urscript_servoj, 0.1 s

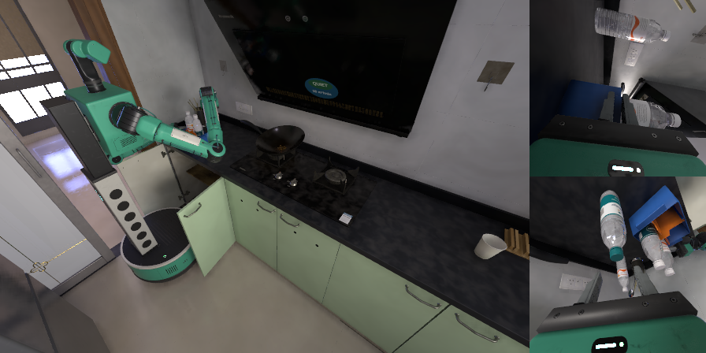R joints 47 39 -32 117 68 -89 2, 586 -162 1106, 38 48 -79, -78 62 0, 60. L joints -8 8 0 107 -93 36 13, 567 164 898, 79 -61 0, 0 0 100, 14. Torso joints 702. Base. Camera -283 -1352 1687, 59 51 -63, 63 -78 -3
servoj([0.8200, 0.6878, -0.5551, 2.0507, 1.1801, -1.5457, 0.0365]) # right
rq_move(116) # right
servoj([-0.1471, 0.1329, -0.0002, 1.8600, -1.6227, 0.6332, 0.2319]) # left
rq_move(223) # left
set_torso([0.702])
set_base([0.000, 0.000, 0.0000])

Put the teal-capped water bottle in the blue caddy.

servoj([0.8206, 0.6873, -0.5553, 2.0498, 1.1805, -1.5459, 0.0361]) # right
servoj([-0.1482, 0.1321, -0.0022, 1.8560, -1.6263, 0.6321, 0.2310]) # left
rq_move(255) # left
set_base([0.000, 0.000, 0.0001])
